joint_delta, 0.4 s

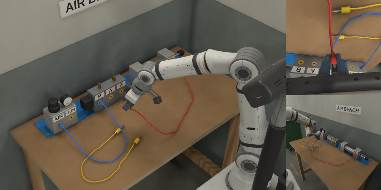R joints -25 7 111 -2 37 5, 537 222 135, 39 16 -90, -37 93 1, 14. Torso joints 336. Base. Camera -517 1037 1314, 58 -50 -64, -64 -77 1

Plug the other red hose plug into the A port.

R542610452379454736486 B500500500
